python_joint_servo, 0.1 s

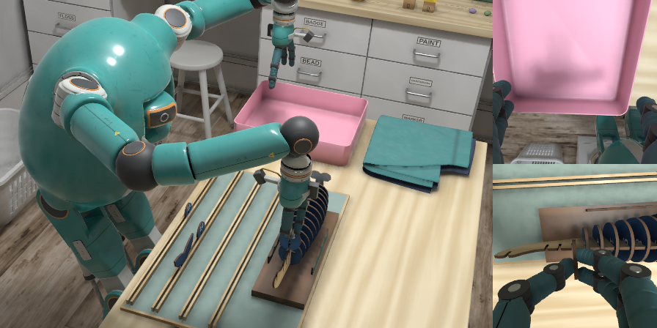R joints 98 65 -57 70 92 -104 -63, 585 -322 159, -1 5 -100, -1 100 5, 0, tips 0 -7 145, 12 8 146, -12 8 146. L joints 77 85 -27 124 -72 110 -28, 373 287 189, 1 0 -100, 0 -100 0, 126, tips 0 75 145, 12 -74 147, -12 -74 147. Torso joints 438. Base. Camera 830 -1384 1062, -25 78 -57, 94 33 4
right.servo_j([1.704, 1.143, -0.987, 1.216, 1.612, -1.811, -1.101])
right.gripper.move(0.000)
right.move_thumb(0.000, -0.007, 0.145)
right.move_index(0.012, 0.008, 0.146)
right.move_middle(-0.012, 0.008, 0.146)
left.servo_j([1.345, 1.476, -0.476, 2.159, -1.248, 1.920, -0.482])
left.gripper.move(0.126)
left.move_thumb(0.000, 0.075, 0.145)
left.move_index(0.012, -0.074, 0.147)
left.move_middle(-0.012, -0.074, 0.147)
torso.move(0.438)
base.move(0.000, 0.000, 0.000)

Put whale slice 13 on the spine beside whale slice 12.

right.servo_j([1.685, 1.147, -0.986, 1.234, 1.607, -1.797, -1.087])
right.move_thumb(0.000, 0.014, 0.132)
right.move_index(0.012, -0.008, 0.138)
right.move_middle(-0.012, -0.009, 0.138)
